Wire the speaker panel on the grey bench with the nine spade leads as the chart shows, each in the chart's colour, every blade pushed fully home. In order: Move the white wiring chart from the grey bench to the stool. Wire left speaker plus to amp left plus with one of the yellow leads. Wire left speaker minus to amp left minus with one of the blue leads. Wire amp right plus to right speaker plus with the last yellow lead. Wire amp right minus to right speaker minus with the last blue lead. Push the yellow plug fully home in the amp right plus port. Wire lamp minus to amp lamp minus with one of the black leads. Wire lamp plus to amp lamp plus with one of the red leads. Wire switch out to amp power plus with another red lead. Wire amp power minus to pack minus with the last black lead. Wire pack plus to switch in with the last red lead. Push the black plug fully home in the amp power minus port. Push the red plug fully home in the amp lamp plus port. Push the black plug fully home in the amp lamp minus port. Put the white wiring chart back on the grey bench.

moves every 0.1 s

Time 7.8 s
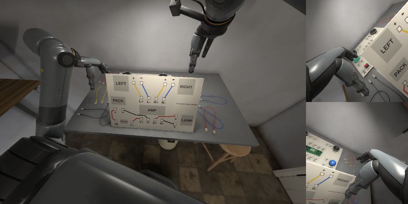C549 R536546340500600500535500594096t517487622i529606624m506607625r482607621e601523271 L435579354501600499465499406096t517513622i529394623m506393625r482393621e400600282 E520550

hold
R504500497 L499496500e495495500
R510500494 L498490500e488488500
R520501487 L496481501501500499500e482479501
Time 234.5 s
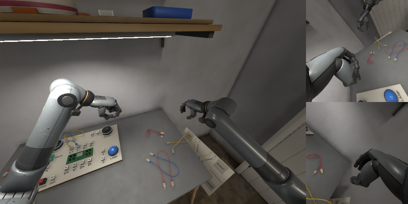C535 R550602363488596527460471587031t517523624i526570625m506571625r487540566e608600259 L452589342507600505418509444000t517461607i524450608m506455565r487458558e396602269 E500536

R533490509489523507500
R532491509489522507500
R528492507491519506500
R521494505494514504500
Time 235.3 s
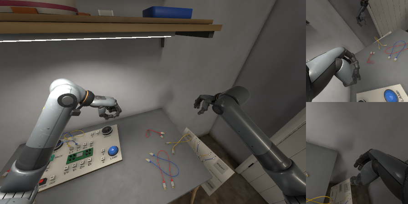C535 R567597366482597514501486599031t517523624i526570625m506571625r487540566e607597263 L452589342507600505418509444000t517461607i524450608m506455565r487458558e396602269 E500536

L506503499500501500500
L513508499500502501500t500499499i500500499m500501502r500500501
L523514499500504501500t500506500i501492500m500501505r500501505
L533519498499506501500t500512501i501485501m500500506r500500506
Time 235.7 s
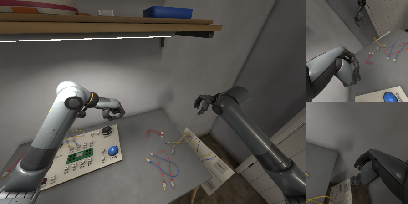C535 R567597366483597514500486599031t517523624i526570625m506571625r487540566e607597263 L457592342507600505416508446000t517462607i524448608m506456567r487458559e397603269 E500536

L542524497499507501500t500512501i501486501m500500506r500501506
L547527496500508501500t500508500m500500505r500501505
L549529496500508501500e519510508
L549529496500508501500m500500502e521510510
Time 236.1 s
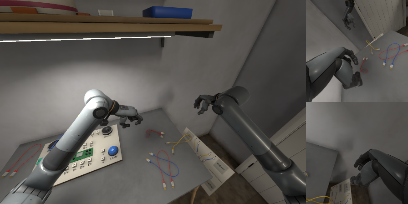C535 R567597366483598514500486599031t517523624i526570625m506571625r487540566e607597263 L476603340505600503410506456012t517473607i526434609m506456574r487459566e404606273 E500536

L550529496500508501500i500499500e522508511
L549529496500509501500e523507511
L550529496500509501500
L549530496500508501500
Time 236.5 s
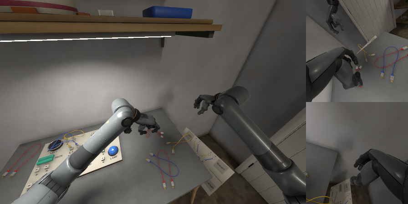C535 R567597366483598514500486599031t517523624i526570625m506571625r487540566e607597263 L495614338503600501406503467013t517474607i526434609m506456575r487460567e414609278 E500536

L549529496500508501500
L549529496500508501500
L547529496500508501500
L543530496500507501500
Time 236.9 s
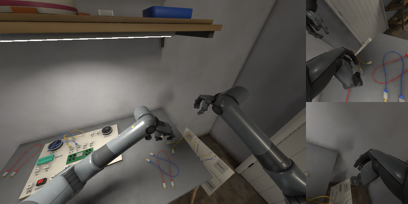C535 R567597366483598514500486599031t517523624i526570625m506571625r487540566e607597263 L518629336500600500402500480013t517474607i526433609m506456575r487460567e426610283 E500536

L534530497500506500500
L524530498500504500500
L513527499500502500500
L505523500
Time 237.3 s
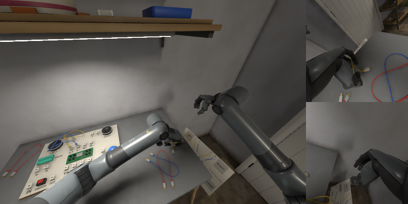C535 R567597366483598514500486599031t517523624i526570625m506571625r487540566e607597263 L529641335499600500401499486013t517474607i526433609m506456575r487460567e434611284 E500536

L501517500
L500511500
L500505500
hold
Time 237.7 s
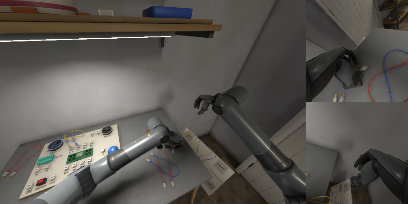C535 R567597366483597514500486599031t517523624i526570625m506571625r487540566e607597263 L530647335500600500401500486013t517474607i526433609m506456575r487460567e434612283 E500536

hold
hold
L500502498500501500500
L500504496
L500504496
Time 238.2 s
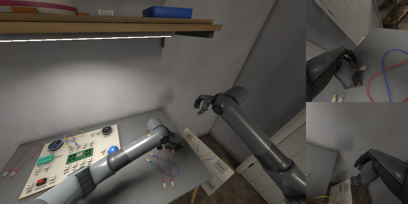C535 R567597366483597514500486599031t517523624i526570625m506571625r487540566e607597263 L530648334500600500401499487013t517474607i526433609m506456575r487460567e434612282 E500536

L501504496
L501504496500501499500
L500504497
L500504497
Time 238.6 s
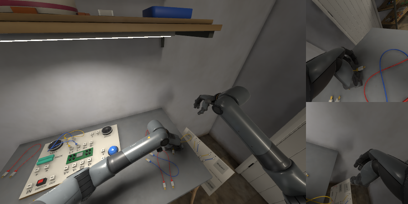C535 R567597366483597514500486599031t517523624i526570625m506571625r487540566e607597263 L530649333500600500401500488013t517474607i526433609m506456575r487460567e433613281 E500536

L501504496
L501504497500501500500
L500504498
L500504499
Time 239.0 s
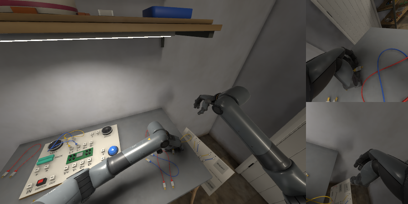C535 R567597366483597514500486599031t517523624i526570625m506571625r487540566e607597263 L530651332500600500401500489013t517474607i526433609m506456575r487460567e433613281 E500536

L499505500
L500505500
L500505500
L500500500
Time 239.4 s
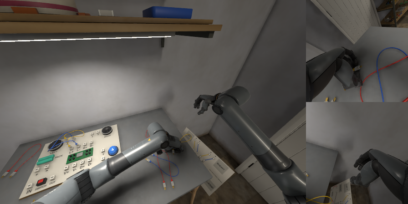C535 R567597367483597514500486599031t517523624i526570625m506571625r487540566e607597263 L530653332501600500401501489012t517474607i526434609m506456575r487460567e434614281 E500536

Lt500500501
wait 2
L499500500
hold
Lt500496500i500504500
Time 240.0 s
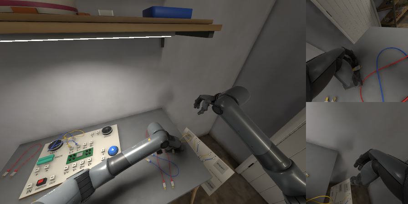C535 R567597366483597514500486599031t517523624i526570625m506571625r487540566e607597263 L530652332500600500401500489012t517473608i526434609m506456575r487460567e433614280 E500536

Lt500495500i500505500
L500501500i500505500
Li500505500
Li500505500
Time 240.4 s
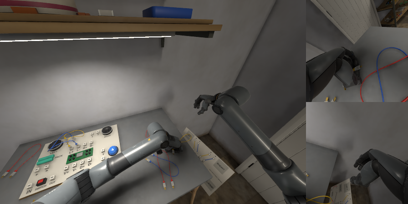C535 R567597366483597514500486599031t517523624i526570625m506571625r487540566e607597263 L530652332500600500401500489005t517469607i525439609m506456575r487460567e433614280 E500536

L500502500t500499500i500505500
Lt500498500i500503500
L500501500t500500499i500501499r500500499
Lt501498499i500502498m500500497r500500497
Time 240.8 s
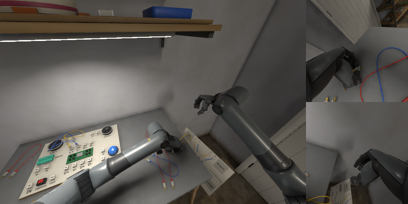C535 R567597367483597514500486599031t517523624i526570625m506571625r487540566e607597263 L530652332500600500401500489003t517468607i525443609m506456575r487460567e433614281 E500536

hold
Lt501496499i500504499m500500497r500500497
Lm500500497r500500497
Lt500497499m500500497r500500497
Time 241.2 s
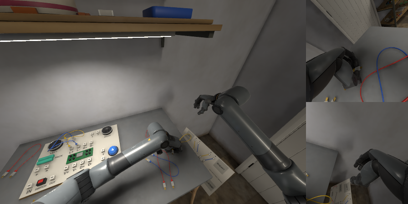C535 R567597366483597514500486599031t517523624i526570625m506571625r487540566e607597263 L530652332500600500401500489002t517468607i525444608m506456571r487459563e434614280 E500536

L500501500t500496499m500500497r500500497
Lm500500497r500500497
Rt500502500i500499500m500499500 L500500500m500500497r500499498
L500498500
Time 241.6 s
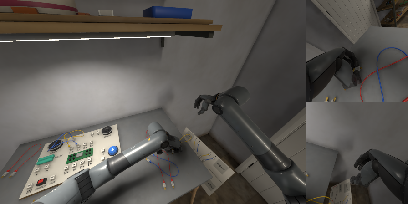C535 R567597366483597514500486599031t517523624i526570625m506570625r487540566e607597263 L530652332500600500401500489002t517468607i525444609m506456567r487459559e433614280 E500536

L500495500
L499490501500499500500
L499483501497498499500
L498474502493497497500
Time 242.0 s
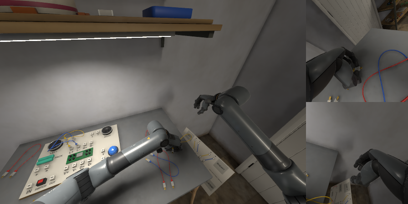C535 R567597366483597514500486599029t517525624i526569625m506570625r487540566e607597263 L530648332501600498401500487001t517468607i525444609m506456566r487459559e433613281 E500536

L497465505489495495500
L494458507485492494500
L493453507481490493500
L493450508479489492500
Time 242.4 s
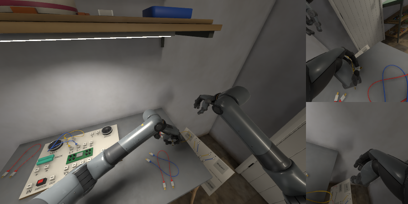C535 R567597366483597514500486599029t517525624i526569625m506570625r487540566e607597263 L528631334511597478403505476001t517468607i525444609m506456566r487459559e434610285 E500536

L492450508478489492500
L492450508478489491500
R499501499 L492450508478489491500
R496504497501498502500 L492451508478490492500
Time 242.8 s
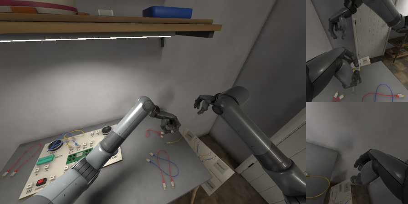C535 R567597366483597514500486599029t517525624i526569625m506570625r487540566e607598263 L525608336528583451409506458001t517468607i525444609m506456566r487459559e435607289 E500536

R491509495502496505500 L492451507479490492500
R485516492503493508500 L492452507479489491500
R480522489503490510500 L492451507478489491500
R474527486504487513500 L490451508478489491500
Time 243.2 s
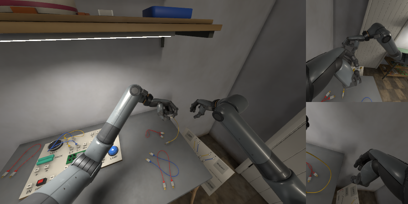C535 R560604363471594515492482598029t517525624i526569625m506570625r487540566e605603257 L522586339546559434418500443001t517468607i525444609m506456566r487459559e437604292 E500536

R471530485505486515500 L490452508479489492500e495492507
R470532484506486515500 L489452509479489492500e490490507
R471532484506486515500 L488453509480490492500e493491506
R470533484505486516500 L487453509480490491500
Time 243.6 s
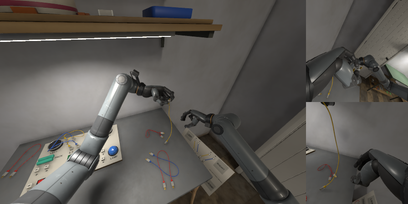C535 R548615357451586514478472594028t517525624i526569625m506570625r487540566e600611245 L519567342561535429427490433001t517468607i525444609m506456566r487459559e434600295 E500536

R471532486505486515500 L488455509480490491500
R474528488504487513500 L490460509482491493500
R479523490503490511500 L492466507485492494500
R485516492502493508500 L494476504489494496500
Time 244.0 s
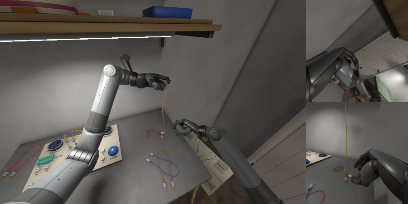C535 R535629351431572508467459585028t517525624i526569625m506570625r487540566e596616241 L515546346574506433436477427001t517468607i525444609m506456566r487459559e434598296 E500536

R491510495502495505500 L496486502493497497500
R496505498 L498494501
hold
R500500500 L500500500
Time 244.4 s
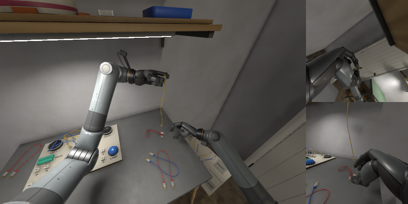C535 R532631350427568506466456583028t517525624i526569625m506570625r487540566e594617241 L514542347576500435437474427001t517468607i525444609m506456566r487459559e434597297 E500536

hold
hold
hold
hold
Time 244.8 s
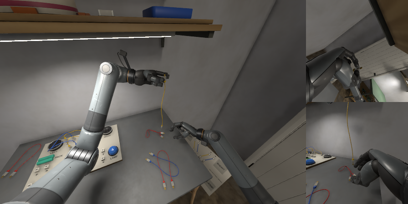C535 R532631350427568506465456583028t517525624i526569625m506570625r487540566e594617241 L514542347576500435437474427001t517468607i525444609m506456566r487459559e434597297 E500536

hold
hold
hold
hold
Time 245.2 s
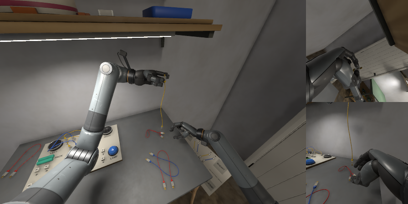C535 R532631350427568506465456583028t517525624i526569625m506570625r487540566e594617241 L514542347576500435437474427001t517468607i525444609m506456566r487459559e434597297 E500536

hold
hold
hold
hold
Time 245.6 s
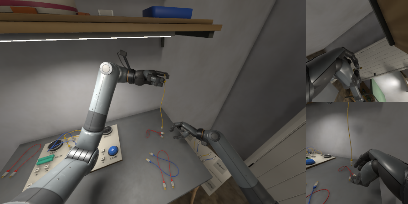C535 R532631350427568506465456583028t517525624i526569625m506570625r487540566e594617241 L514542347576500435437474427001t517468607i525444609m506456566r487459559e434597297 E500536

hold
hold
hold
Lt502497499m500500499r500499499
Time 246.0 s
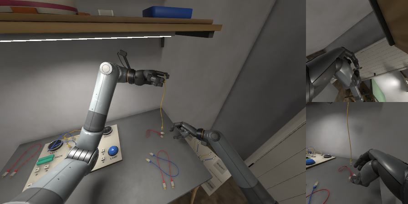C535 R532631350427568506465456583028t517525624i526569625m506570625r487540566e594617241 L514542347576500435437474427001t517468607i525444609m506456566r487459559e434597297 E500536

hold
hold
hold
hold
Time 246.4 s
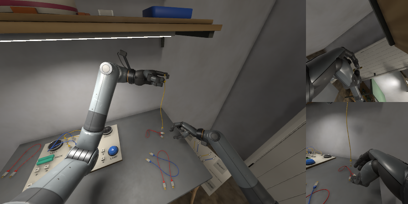C535 R532631350427568506465456583028t517525624i526569625m506570625r487540566e594617241 L514542347576500435437474427002t518468607i525444609m506456565r487458558e434597297 E500536

hold
hold
hold
hold
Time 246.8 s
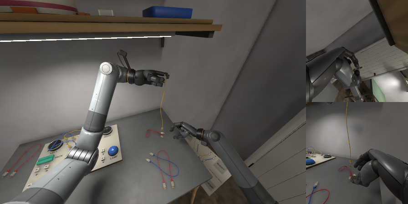C535 R532631350427568506465456583028t517525624i526569625m506570625r487540566e594617241 L514542347576500435437474427002t518468607i525444609m506456565r487458558e434597297 E500536

hold
hold
hold
hold
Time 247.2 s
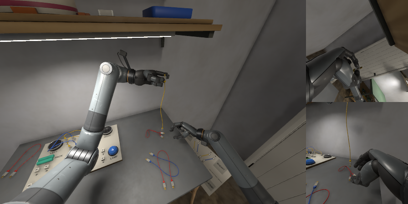C535 R532631350427568506465456583028t517525624i526569625m506570625r487540566e594617241 L514542347576500435437474427002t518468607i525444609m506456565r487458558e434597297 E500536

hold
hold
hold
R499499501498502499500
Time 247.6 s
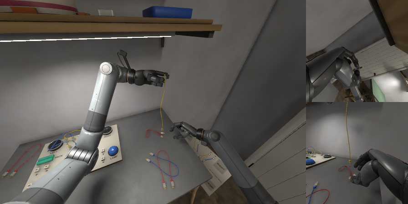C535 R532631350427568506465456583028t517525624i526569625m506570625r487540566e594617241 L514542347576500435437474427002t518468607i525444609m506456565r487458558e434597297 E500536

R498499502496505498500
R497498504494509495500
R496498506492512493500
R494497508490515492500
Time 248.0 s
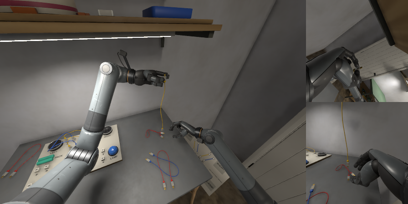C535 R531631352433574508473466590028t517525624i526569625m506570625r487540566e594617241 L514542347576500435437474427002t518468607i525444609m506456565r487458558e434597297 E500536

R493497509489518490500e481511506
R493496510488519489500e474513511
R493495510488519490500e474511517
R493496510488519490500
